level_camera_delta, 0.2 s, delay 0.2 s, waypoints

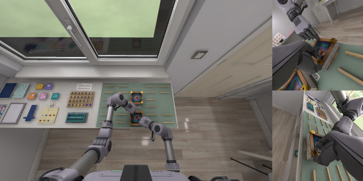R 56 849 18, -4 100 1, -87 -4 50, 7, tips 14 31 124, 22 61 126, 5 44 69, -11 40 60, -27 38 55. L -46 850 123, 4 100 -1, -85 4 52, 4, tips 14 -34 123, 22 -62 125, 5 -44 68, -11 -40 60, -27 -38 55. Base. Head 0 69. Camera 924, 0 93 36, 100 0 0

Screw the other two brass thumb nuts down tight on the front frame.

R500500499501535500493t502501500i500497499m500500498r500501498l500501498 L503499499499536500496t502494498i499506498m500500495r500498496l500499497 B500500500 E499500
